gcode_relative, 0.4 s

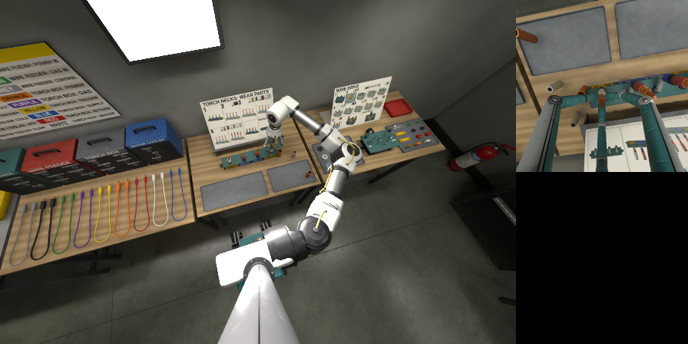R 556 -270 171, 0 0 -100, 67 75 0, 13, tips 0 -14 199, 11 6 199, -11 6 200. Base. Camera 49 -27 1073, 38 -12 -92, -30 -95 0

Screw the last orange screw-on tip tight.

G91 G1 X0.2 Y-0.7 Z0.8 A0.1 B0.0 C3.9 S19.9
M100 (thumb) 0.0 -2.7 0.1
M100 (index) 1.4 0.4 0.0
M100 (middle) -2.3 2.0 0.0
